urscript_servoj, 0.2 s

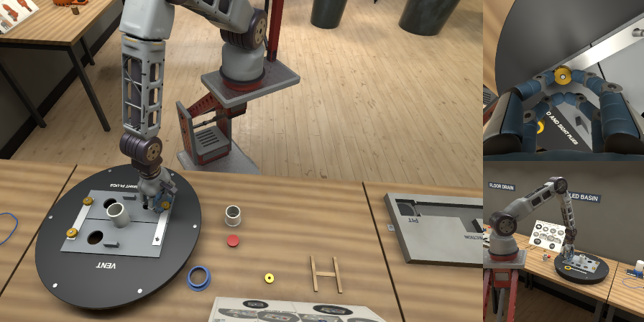R joints 60 51 107 0 21 3, 443 -461 91, 0 0 -100, 45 -90 0, 21, tips 18 -19 146, 18 18 147, -18 7 142, -18 -6 142. Torso joints 564. Base. Camera 968 -509 836, -55 36 -75, 52 85 3
servoj([1.0520, 0.8968, 1.8740, -0.0014, 0.3675, 0.0578])
rq_move(212)
set_thumb([0.018, -0.019, 0.146])
set_index([0.018, 0.018, 0.147])
set_middle([-0.018, 0.007, 0.142])
set_ring([-0.018, -0.006, 0.142])
set_torso([0.564])
set_base([0.000, 0.000, 0.0000])

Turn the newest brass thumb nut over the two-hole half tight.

servoj([1.0446, 0.8866, 1.9051, -0.0063, 0.3473, 0.6196])
rq_move(241)
set_thumb([0.018, -0.008, 0.142])
set_index([0.018, 0.000, 0.140])
set_middle([-0.018, 0.003, 0.141])
set_ring([-0.018, -0.003, 0.140])
